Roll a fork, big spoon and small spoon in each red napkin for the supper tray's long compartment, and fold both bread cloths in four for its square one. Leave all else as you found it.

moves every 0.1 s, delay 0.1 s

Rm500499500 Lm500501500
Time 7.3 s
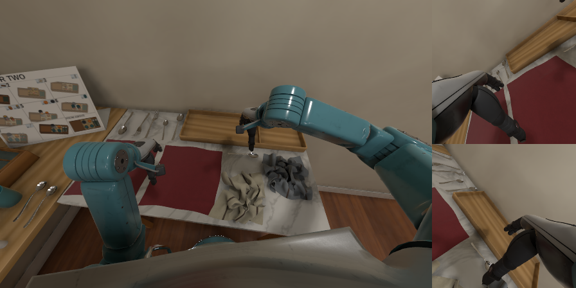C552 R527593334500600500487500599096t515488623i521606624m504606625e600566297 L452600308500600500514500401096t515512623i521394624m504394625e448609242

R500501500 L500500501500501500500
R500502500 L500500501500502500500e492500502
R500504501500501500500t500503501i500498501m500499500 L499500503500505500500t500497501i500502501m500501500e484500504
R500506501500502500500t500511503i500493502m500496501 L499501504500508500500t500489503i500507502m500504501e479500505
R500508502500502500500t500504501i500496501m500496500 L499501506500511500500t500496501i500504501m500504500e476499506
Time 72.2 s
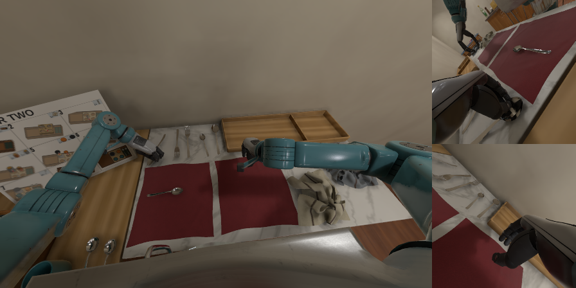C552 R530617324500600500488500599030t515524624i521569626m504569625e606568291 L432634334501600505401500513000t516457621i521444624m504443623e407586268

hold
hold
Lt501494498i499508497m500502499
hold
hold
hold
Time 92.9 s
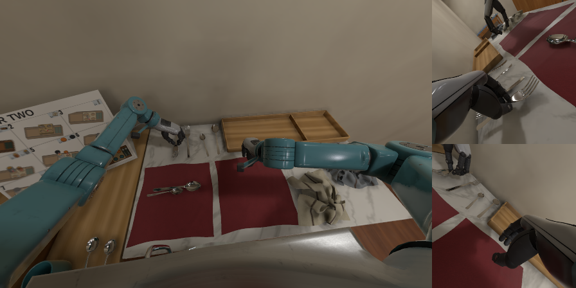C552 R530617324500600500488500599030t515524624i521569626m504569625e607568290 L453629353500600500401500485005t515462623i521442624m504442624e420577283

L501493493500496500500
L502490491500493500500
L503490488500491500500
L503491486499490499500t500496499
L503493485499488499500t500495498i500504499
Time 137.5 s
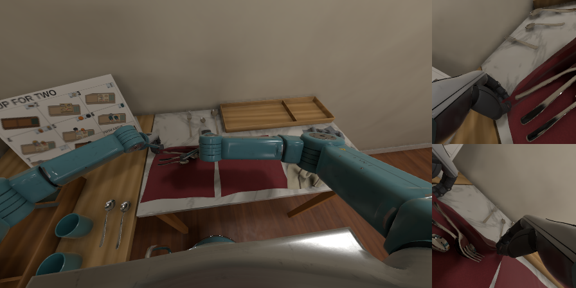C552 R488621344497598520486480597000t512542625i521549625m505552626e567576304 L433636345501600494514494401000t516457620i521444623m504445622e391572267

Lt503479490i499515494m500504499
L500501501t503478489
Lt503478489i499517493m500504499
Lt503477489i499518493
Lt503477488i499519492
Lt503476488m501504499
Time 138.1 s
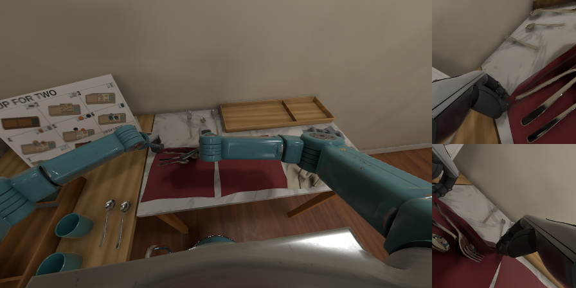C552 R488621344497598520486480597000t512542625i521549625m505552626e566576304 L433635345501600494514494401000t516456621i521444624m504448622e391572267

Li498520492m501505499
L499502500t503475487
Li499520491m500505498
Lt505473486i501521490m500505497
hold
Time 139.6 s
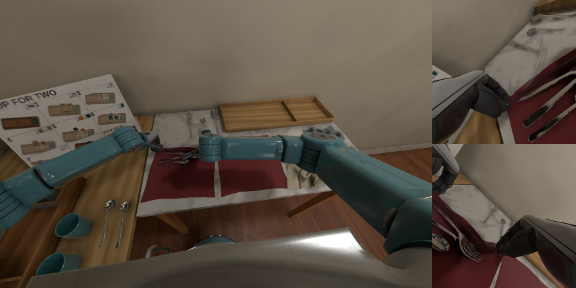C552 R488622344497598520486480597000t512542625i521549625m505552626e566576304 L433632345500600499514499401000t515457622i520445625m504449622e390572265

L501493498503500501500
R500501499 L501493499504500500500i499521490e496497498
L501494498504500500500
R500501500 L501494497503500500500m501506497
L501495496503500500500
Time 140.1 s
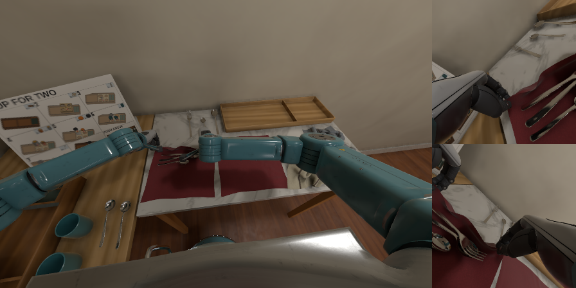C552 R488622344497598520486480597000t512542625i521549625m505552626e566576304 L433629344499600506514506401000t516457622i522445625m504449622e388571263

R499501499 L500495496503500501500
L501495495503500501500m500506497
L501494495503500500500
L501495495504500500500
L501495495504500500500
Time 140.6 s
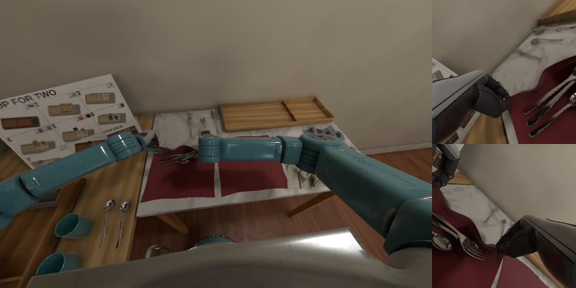C552 R488622344497598520486480597000t512542625i521549625m505552626e566576304 L434626342499599511514512402000t516457622i522445625m504449623e386571261

R500501499 L501495495503500501500
L501495496503500501500
L500497497
L500498498501500500500
hold
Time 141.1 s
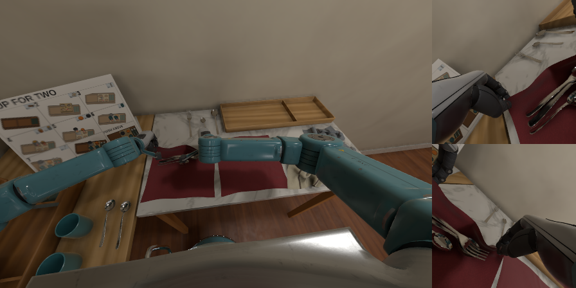C552 R488622343497598520486480597000t512542625i521549625m505552626e566577303 L434624340498599517513517402000t516457622i522445625m504449623e384571258

hold
hold
R500500500501500500500 L500499499
R501499499 L499499497501500500500
R502499498 L498498495502500500500
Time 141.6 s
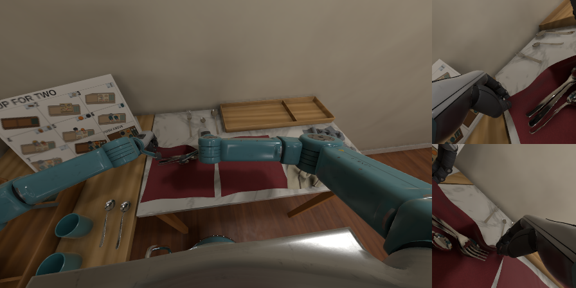C552 R488622343497598521486479597000t512542625i521549625m505552626e566577303 L434623339498599517513517402000t516457622i522445625m504449623e384571258

R502498497501500500500 L498497494502500500500
R503498497 L497496493502500500500
R503498497501500500500 L497496493503500500500
R503498497502500500500 L497497493503500501500
R503498497 L497497493503500501500
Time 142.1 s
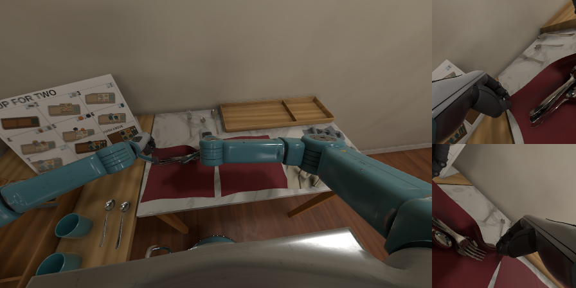C552 R489621342497597523486477596000t512541625i521549625m505552626e567577303 L433621336497598522513522403000t516457622i522445625m504449623e382570255

R503499496502500501500 L498498492502500500500
R502500494502500501500 L499499492503500500500
R502501492503500500500 L500501492504500501500
R502502492504500500500e501501499 L501502491504500501500
R501502492504500501500 L501502491503500500500
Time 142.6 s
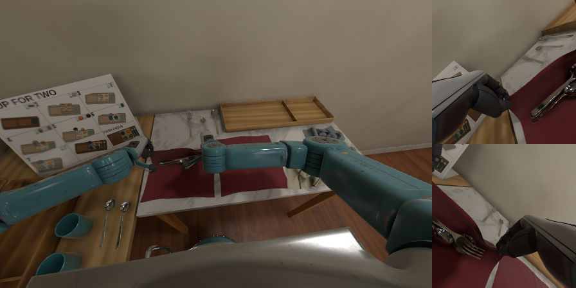C552 R490621339496596527486473595000t512541625i521549625m505552626e569578302 L432621332496596527513528405000t516457622i522445625m504449623e380571251

R501502492504500501500 L501503491503500500500
R501502492504500500500 L500503491504500501500
R501502492504500500500 L501502491504500501500
R501502492503500501500 L501502492504500500500e498500495
R502502493503500501500 L501502492503500500500
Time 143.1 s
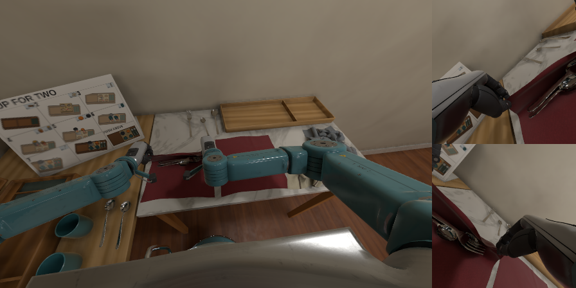C552 R491622335495594534487466593000t512541625i521549625m505552626e570580301 L433622328495594534513534407000t516457622i522445625m504449623e379572246

R502502495503500500500 L501501494503500500500
R501502496
L500501499
hold
hold
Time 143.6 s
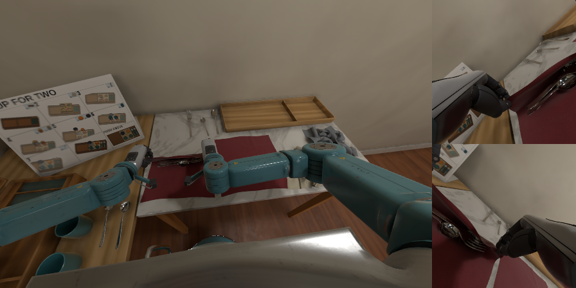C552 R491623333495593537487463592000t512541625i521549625m505552626e570581300 L433622326495593537513537408000t516457622i522445625m504449623e379572245

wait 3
R500500499501500500500 L500500499501500501500
R500501498 L500501497
R500502496502500500500 L501503495501500500500
R501503495 L501504494502500500500
R501504494502500501500 L501505493503500500500
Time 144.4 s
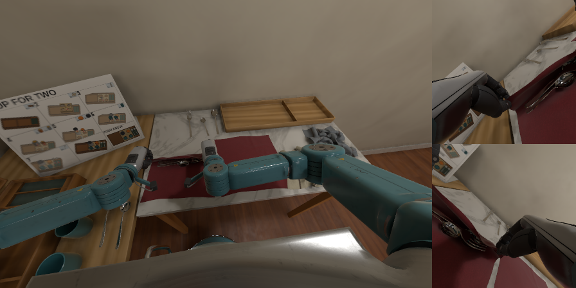C552 R491623332495592539487461591000t512541625i521549625m505552626e570582299 L433623324495592538513539409000t516457622i522445625m504449623e379573244

R501504494503500501500 L501506492503500500500
R501505494503500500500 L501506493502500500500
R501505494502500500500 L501506493502500501500
R501505495502501500500 L500506493502500501500
R501505495 L501506494
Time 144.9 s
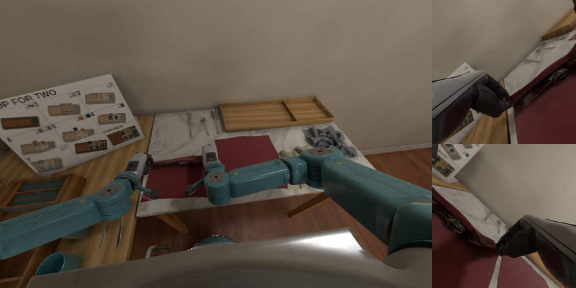C552 R492625329494590542487457589000t512541625i521549625m505552626e570584297 L434626321494590542512543411000t516457622i522445625m504449623e379575241

R500506495501500500500 L500506495501500500500
R500507496 L501507495
R500507497e499500500 L501508495
R500506497 L501508495
R500506497 L500507495
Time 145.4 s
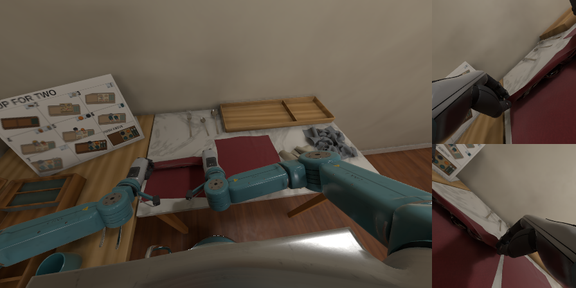C552 R492629327494590544488456589000t512541625i521549625m505552626e570586296 L434630318494590544512544411000t516457622i522444625m504449623e379576239

R501506496 L500507496
R501505497 L500505497
R500503498 L501503498
hold
hold
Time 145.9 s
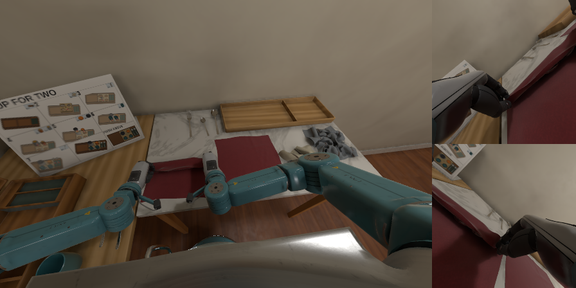C552 R492631326494590544488456589000t512541625i521549625m505552626e570587295 L434632316494590543512544411000t516457622i522444625m504449623e380577237

hold
hold
hold
hold
L500499500
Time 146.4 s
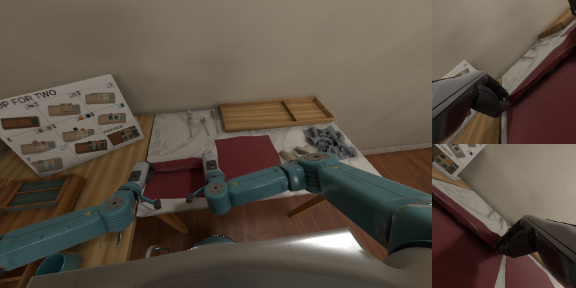C552 R492631326494590544488456589000t512541625i521549625m505552626e570587295 L434632316494590543512544411000t516457622i522444625m504449623e380578237

hold
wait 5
Rt506526488i499486493m500491495 Lt502479490i498517492m500504498
R500501500t505515494i500494497m500496497 L500500499t502484494i498514495m500502500
Rt504502498i501503500m500502499 Lt501488496i498511496m500501500
Rt504497500i501506501m500504500 Lt501490497i498510497
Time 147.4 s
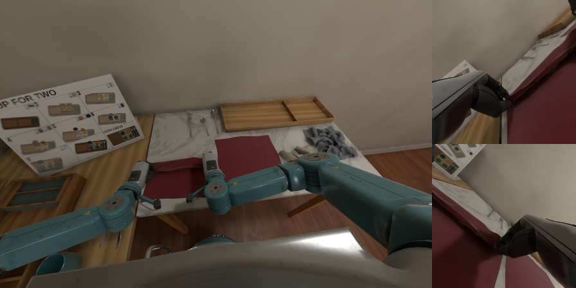C552 R492631326494590544488456589000t511541625i520549625m504552625e570587295 L434632316494590543512544411000t516457622i522444625m504448623e380577237

Rt504497500i500507501 Lt500493497i499508497m500500501
Rt503497500i500505500 Lt500496499i500506498m500499501
Rt501496500i500505500m500503500 Lt500497499
R500500499t500497500i500502500 L500500499t500501500i500502499m500497500
Rt499496500i500504500m500504500 Lt500507501i500496500m500493501
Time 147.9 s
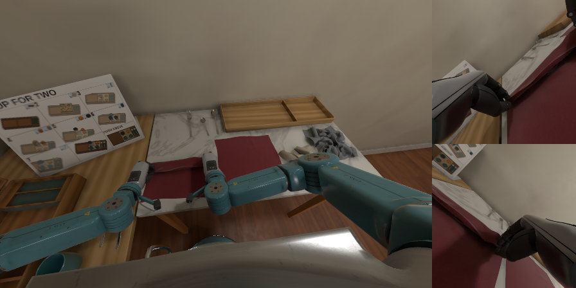C552 R492631326494590544488456589004t516537624i521557625m504556625e570587295 L434632316494590543512544411000t515458623i521445625m504447624e380577237

R501501498m500503500 L500500499t500509501i500495500m500493501
Rt500495500i500505500m500505500 L500500499t500508501i500494501m500494501
L500500498t500507500i500495500m500495500
R500500498499500500500t500495500i500504500m500504500 L500500498499500500500t500505500i500496500m500496500
R500500496498500500500t500497500 L500500497498500500500t500504500i500496500m500496500
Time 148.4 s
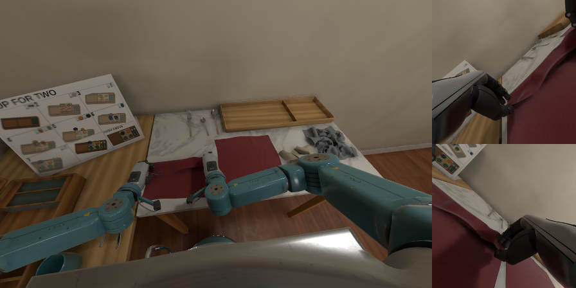C552 R493632325494590544488456589017t515531624i521563625m504563625e570587295 L434632315494590543512544411015t515468624i521439625m504438625e380577237

R501501495496500500500t500497500i500503500m500503500 L500500496497500499500t500504500i500496500m500496500
R501501494495500499500 L501500494495500499500
R501500492495500499500t500497500i500502500m500503500 L502499493494500499500t500503500i500497500m500497500
R501500492495500499500t500498500 L501499493494500499500
R501499492494500499500t500497500i500502500m500502500 L500499493494500500500t500502500i500497500m500498500
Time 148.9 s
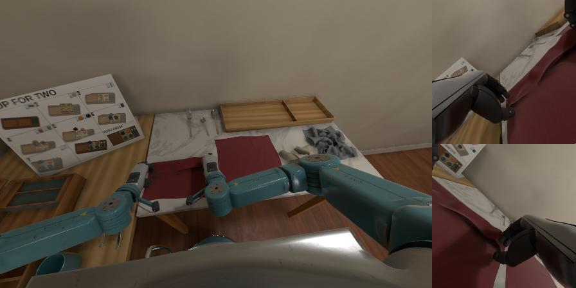C552 R493632322495593537487462592024t515528624i521566625m504566625e570588294 L435632312495593537513537408024t515473624i521434625m504433625e379576237

R500498492493500499500i500502500 L501497493493500499500
R499495491491500499500t500497500i500503500m500502500 L501495493492500499500t500503500i500498500m500498500
R497492490490500499500m500502500e497495505 L500491492490500499500
R496489490489500499500t500497500i500503500m500503500 L500489491489500499500t500503500i500498500m500497500
R496488490489500498500 L500488491489500498500m500498500
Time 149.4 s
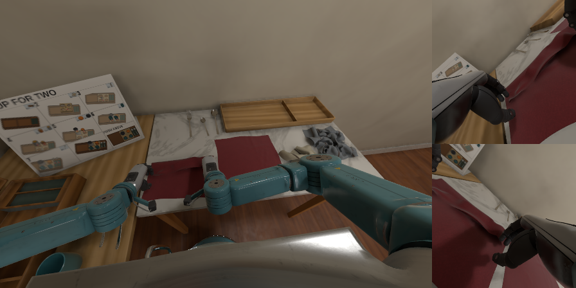C552 R493630316497597524487476596031t515524624i521570625m504569625e570587295 L435630308497597524513524404030t515476624i521431625m504430625e377573238

R496489489489500498500t500497500i500502500m500503500 L500489491489500498500t500503500i500497500m500497500e495487508
R496489489489500498500 L500489491489500499500
R496490491490500499500i500502500m500502500 L501490492490500499500
R497492493492500499500 L501492494492500499500
R499495496495500499500 L500495497495500499500
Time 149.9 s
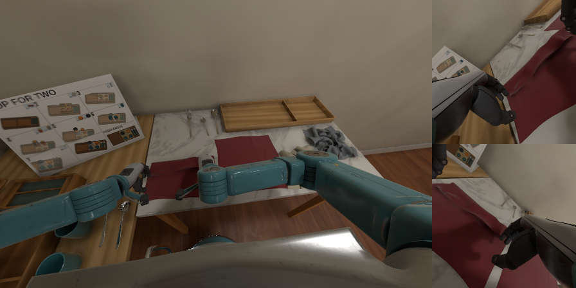C552 R491624310499600504486496599037t515521624i521572625m504573625e566586297 L436624302499600504514505401037t515479624i522427625m504427625e375567241

hold
hold
hold
R500502498 L500502499
R500504496 L500504498
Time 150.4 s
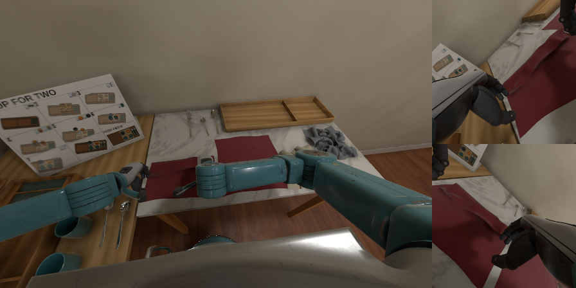C552 R491623309500600500486500599038t515521624i521574625m504573625e566585297 L436623301500600500514500401037t515479624i522427625m504427625e374566241

R500507493 L499507497
R501509491 L499509496
R501510490 L499510495
R501511490 L500510495
R501510491 L500511495
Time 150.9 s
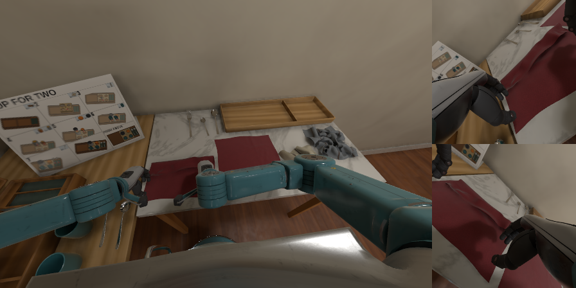C552 R491627305500600500486500599038t515521624i521574625m504573625e566588295 L435627299500600500514500401037t515479624i522427625m504427625e374567240

R501510492 L500510496501500500500
R500509494e501501498 L500509497
R500508497 L500508498
R500507499 L500507500
R501508500 L500507500
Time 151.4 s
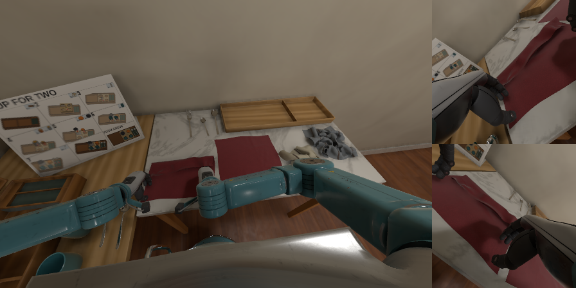C552 R491632302500600500486500599038t515521624i521574625m504573625e566589293 L435632298500600501514501401037t515479624i522427625m504427625e375569238

R500508500 L500507500
R500507500 L500507500
R500505500 L500505500
R500503501 L500504500
R500503500
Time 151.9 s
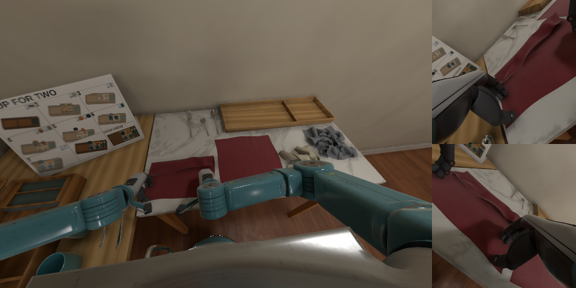C552 R491635302500600500486500599038t515520624i521573625m504573625e566591292 L435635298500600501514501401037t514479624i522427625m504427625e376570238

Rt501500500
Lt501501501i499499500m500499500
hold
Rt501502500i500498500m500498500 Lt501500500
R500503501t501508499i500495499 Lt501494499i500504499m500502499
Rt502516497i499490498m500495499 L499503501t502488498i500508499m500504499
Rt502521495i499487497m500493498 Lt502482496i500512498m500506499
R500502501t502518495i500489497m500493498 Lt502479495i500512497m500507499
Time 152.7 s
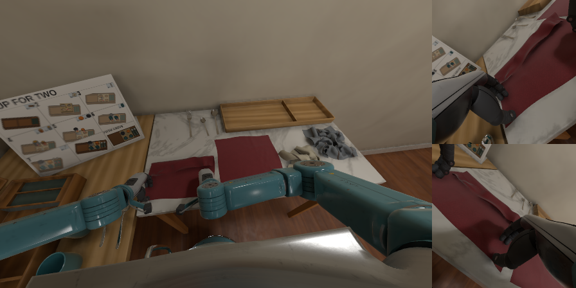C552 R491635302500600500486500599028t515527623i521568624m504571625e566591292 L435635298500600501514501401032t515476624i521430625m504428624e376570238

R500501501t500508498i500494499 L500502501t501483495i500511497m500507499
R500500501t499498501i500500501m500498501 L500501501t500495499i500505499
Rt499493503i500503502 Lt500503502i500500501m500502501
R500500501t499493503i500503502 Lt499507503i500497502m500500501
R500501501t500493502i500504501m500501501 Lt499508503i500496502m500498501
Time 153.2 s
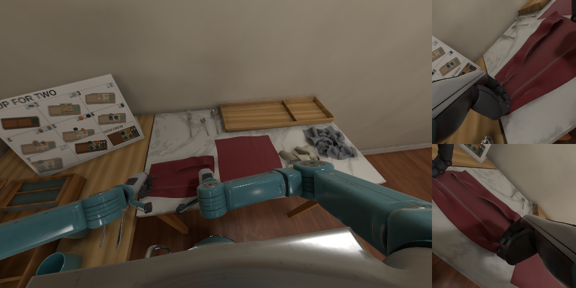C552 R491636302500600500486500599008t516539621i521560623m504564624e566591292 L435636299500600501514501401003t516457620i521443622m504437623e376571238

R500501502t499493502i500505501m500502501 L500501501t499510503i500494502m500497502
Rt499492502i501506501m500502501 L500501502t499511503i500493502m500497502
R500502502t500496502m500502501 L499501502t499509503i501495502m500499502
R500502502t500502500i500500501m500500501 L499502502t500509502i501496501
Rt501507499i500495500m500498500 Lt500508502m500499501
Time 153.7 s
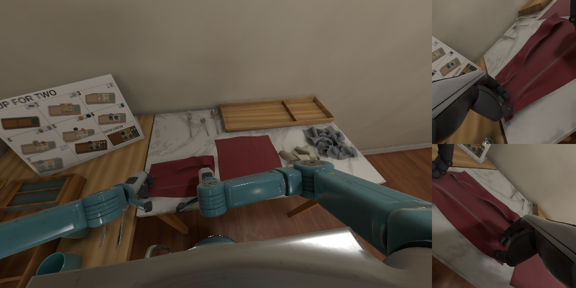C552 R491635303500600500486500599019t515531623i521565625m504565625e566590292 L435635299500600501514501401015t515466623i521437625m504436625e376570239

Rt501512497i499492498m500496499 Lt500508502i500497501m500498501
Rt501509498 Lt500508502
R501502500t500503500i500498500 Lt500508502
Rt499497501i500502501m500500501 Lt500508501
R500501500t499495501m500501501 Lt500508501m500498500
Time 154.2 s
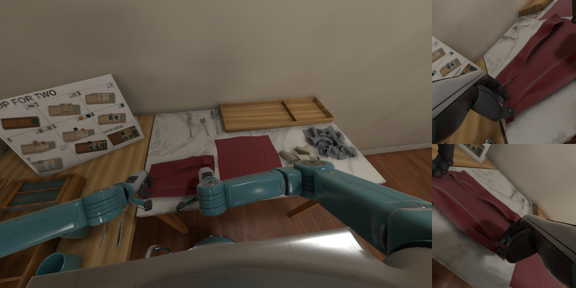C552 R491636304500600500486500599004t516541622i521559623m504561624e567590292 L435635300500600501514501401020t515470624i521434626m504436626e376570239

Rt499496501 Li500501500
Rt500497501i500502501
Rt500497501 Li500501499m500501500
Ri501502501 Lm500501500
Rt500497501 Lt500505501
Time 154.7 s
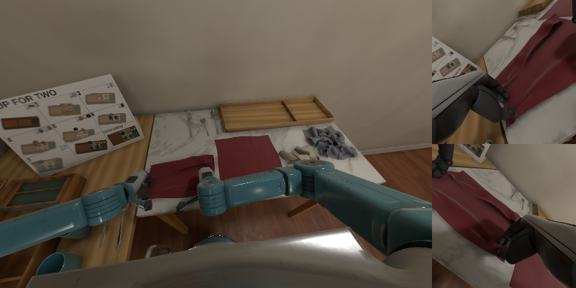C552 R491636304500600500486500599008t515537623i521560624m504562624e567590292 L435635300500600501514501401022t515472624i521436626m504434625e376570239

Rt500497501i500503501
Lt500504501
hold
Rt500497501 L500501499t500505501i500498501m500498500
L500497499
L501495500502500501500t500510500i500494500m500494500
L502494502503500501500t500509499i500492500m500492500
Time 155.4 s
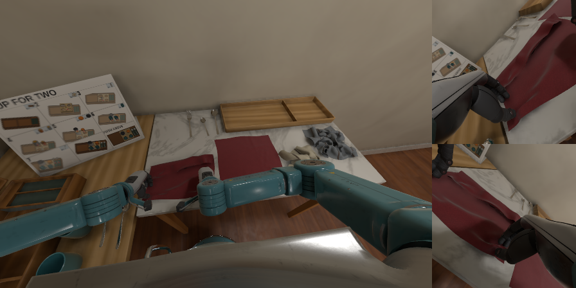C552 R491635304500600500486500599011t515536623i521561625m504562625e567590292 L435634300500600501514501401028t515477625i521434626m504433625e376570239

L503496502503500500500t500500499i500496500m500497500
L502498503t500502499i500494500m500494500
L501501502t500506500i500491500m500491500
L500502502t500507500
L500502501
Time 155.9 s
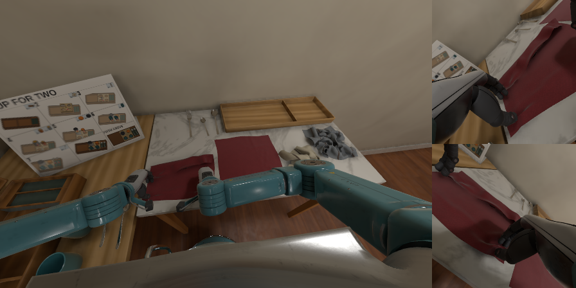C552 R491635304500600500486500599011t515535624i521561625m504562625e567590292 L436633301500600504514504401048t515485624i521422626m504422626e376571239

L500503500
L500504500
L500503500
L500503500
hold
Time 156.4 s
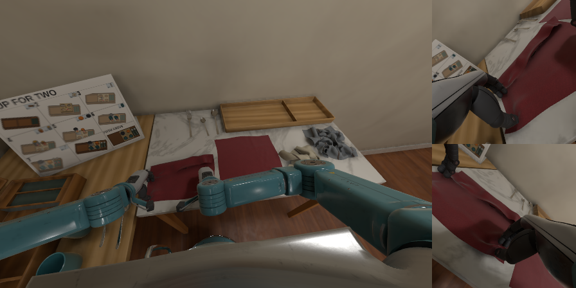C552 R491635304500600500486500599011t515535624i521561625m504562625e567590292 L436635301500600504514504401053t515487624i521419626m504419626e377572239

L500502500
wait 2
L500501501t501498500i500501500m500501500
L500501502t500497500i500503500m500503500
L499501502t501490499i500505499m500503499
L499501503t501480497i499512498m500506498
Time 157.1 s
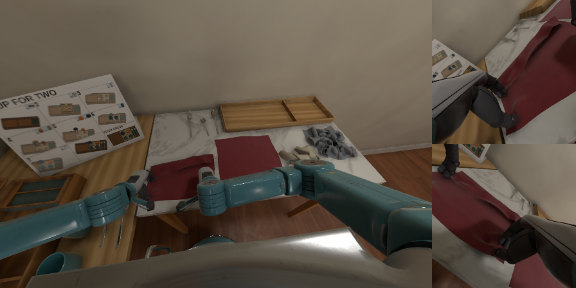C552 R491635304500600500486500599011t515535624i521561625m504562625e567590292 L436635301500600504514504401050t515486624i521421626m504421626e377572239

L499501503t503469492i499519496m500510497
L500500503t502475494m500510499
L500500502t499512503i501494502m500500502
L500500502t498520506i501489503m500498502
L500500502
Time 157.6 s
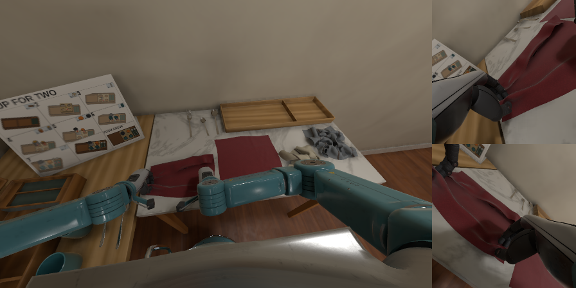C552 R491635304500600500486500599011t515535624i521561625m504562625e567590292 L436635302500600504514504401021t516466622i521433624m504429625e377572240

L500500503t500505501i500499500m500501500
Lt500502500
L500501502
hold
hold
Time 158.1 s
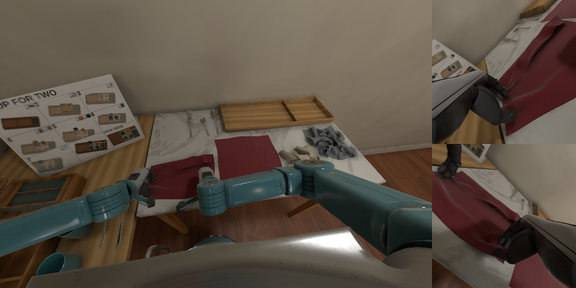C552 R491635304500600500486500599011t515535624i521561625m504562625e567590292 L436635303500600504514504401034t515478624i521429625m504429625e377572240

Lt500496500i500501500
Lt501491499i500504500m500502500
Lt501485497i500508499m500504499
L499501501499500500500t502478494i499514497m500508498
L499500502498500500500t502481494i499513497m500508498
L500500502498500500500t501489497m500506499
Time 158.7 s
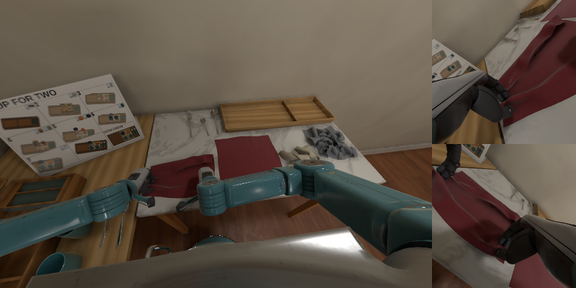C552 R491635304500600500486500599011t515535624i521561625m504562625e567590292 L436635303500600504514504401014t516464622i521437624m504433624e377572240

L500500502t500499500i500502500
L500500502499500500500t499502501i500501500
Lt499505502i500499501m500500501
Lt499506503
Lt499506502i501497501m500500501
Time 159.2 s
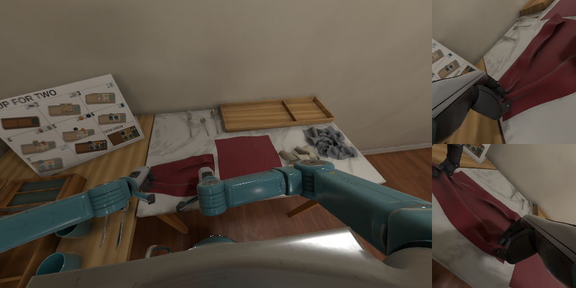C552 R491635304500600500486500599011t515535624i521561625m504562625e567590292 L436635304500600501514501401003t516458620i520442623m504439623e377572242

Lt500504502m500500501
Rt500497501 Lt500505502i501497501m500499501
Rt500499500i500501500 Lt500505502i500498501
Rt500503499i500498499m500499500
Rt501507498i500495499m500498500
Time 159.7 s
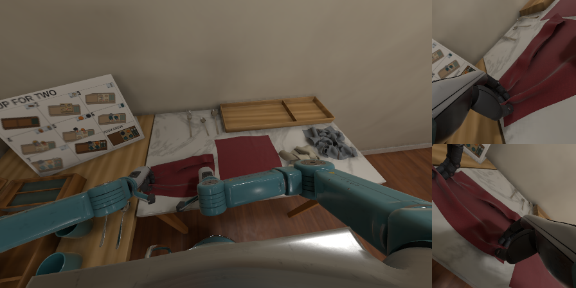C552 R491635304500600500486500599012t515535624i521561625m504562625e567590292 L436635304500600501514501401013t515466624i521438625m504438625e377572242

Rt501510497i500493498m500497499 Lt500502500
Rt502516494i500490497m500495498 L500501501t500498500i500501500
Rt502519492i500488495m500494497 Lt501491498i500504499m500502500
Rt502515493i499490496m500495498 Lt501485495i500508497m500504498
Rt501513494m500497499 Lt502483494i499510497m500506498
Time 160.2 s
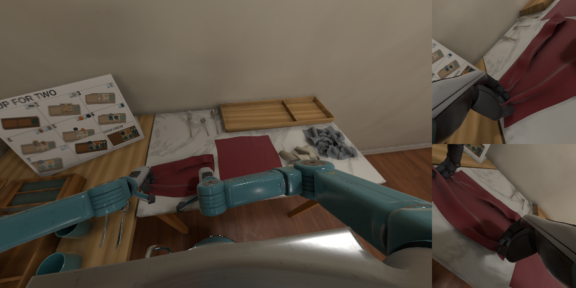C552 R491636304500600500486500599000t516544621i521556623m504558623e567590292 L436635304500600501514501401012t515465624i521439625m504438625e377572242

Rt501510496i499492497m500498500 Lt501491497i500506498m500504499
Rt503519491i500486494m500495498 Lt502486494i499509496m500504498
Rt503522489i500483493m500493497 Lt503477488i499516493m501507497
Rt503523488 Lt503477488i499517493
Rt503523488i498482492m501493497
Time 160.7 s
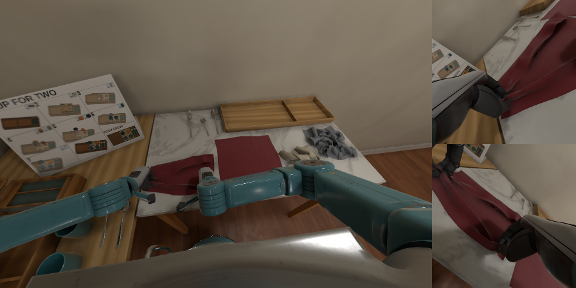C552 R491636304500600500486500599000t516545621i522556624m504557623e567590292 L436635304500600501514501401000t515455621i520443624m504444622e378572242

Rt504523488m501492497 Lt504477488i499518492m500506498
L499500500t504477488i498519492
Rt504522488i493486494 Lt504477488m500507497
Ri493487494m501491496 Li502520491
R500501500i495485493 Lt506476487
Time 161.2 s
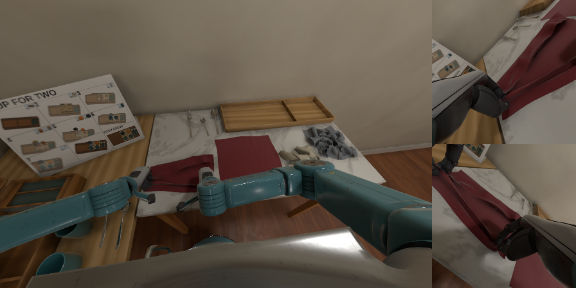C552 R491636304500600500486500599000t514548620i525553623m504557624e567590292 L436635304500600501514501401000t513454621i516442624m504445623e378572242

Rt506521489i499483492m501490496 Li504521491
Lm500508497
Rt505522488
hold
Ri500482491m501489495 Lt506475487
